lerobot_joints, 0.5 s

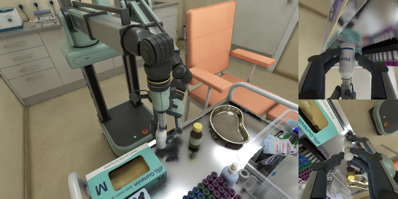R joints -2 92 237 1 -91 -149, 709 -138 933, 1 2 -100, -88 47 0, 11, tips 0 -16 144, 12 12 146, -12 12 146. L joints -14 75 179 52 -47 -164, 708 -134 855, 39 -69 -61, 87 50 0, 28, tips 0 22 145, 12 -23 146, -12 -24 146. Torso joints 650. Camera 988 -336 1312, -67 39 -63, 54 84 -6
{"right_j1.pos": -2.4, "right_j2.pos": 91.5, "right_j3.pos": 237.3, "right_j4.pos": 1.0, "right_j5.pos": -91.0, "right_j6.pos": -149.3, "right_grip.pos": 9, "right_thumb_x.pos": 0.0, "right_thumb_y.pos": -15.8, "right_thumb_z.pos": 144.3, "right_index_x.pos": 11.5, "right_index_y.pos": 11.9, "right_index_z.pos": 145.9, "right_middle_x.pos": -11.5, "right_middle_y.pos": 12.4, "right_middle_z.pos": 146.0, "left_j1.pos": -13.6, "left_j2.pos": 75.0, "left_j3.pos": 178.8, "left_j4.pos": 52.2, "left_j5.pos": -46.9, "left_j6.pos": -164.1, "left_grip.pos": 23, "left_thumb_x.pos": 0.0, "left_thumb_y.pos": 22.1, "left_thumb_z.pos": 144.6, "left_index_x.pos": 11.5, "left_index_y.pos": -23.3, "left_index_z.pos": 146.0, "left_middle_x.pos": -11.5, "left_middle_y.pos": -23.8, "left_middle_z.pos": 146.3, "t1.pos": 650.3}

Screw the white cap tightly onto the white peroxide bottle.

{"right_j1.pos": -2.4, "right_j2.pos": 90.9, "right_j3.pos": 237.2, "right_j4.pos": 1.0, "right_j5.pos": -90.3, "right_j6.pos": -149.4, "right_grip.pos": 0, "right_thumb_x.pos": 0.0, "right_thumb_y.pos": 9.6, "right_thumb_z.pos": 131.0, "right_index_x.pos": 11.5, "right_index_y.pos": -7.5, "right_index_z.pos": 137.0, "right_middle_x.pos": -11.5, "right_middle_y.pos": -7.9, "right_middle_z.pos": 136.7, "left_j1.pos": -13.6, "left_j2.pos": 75.0, "left_j3.pos": 178.7, "left_j4.pos": 52.2, "left_j5.pos": -46.9, "left_j6.pos": -164.1, "left_grip.pos": 11, "left_thumb_x.pos": 0.0, "left_thumb_y.pos": -5.1, "left_thumb_z.pos": 132.0, "left_index_x.pos": 11.5, "left_index_y.pos": -1.6, "left_index_z.pos": 138.2, "left_middle_x.pos": -11.5, "left_middle_y.pos": -1.0, "left_middle_z.pos": 137.5, "t1.pos": 650.3}
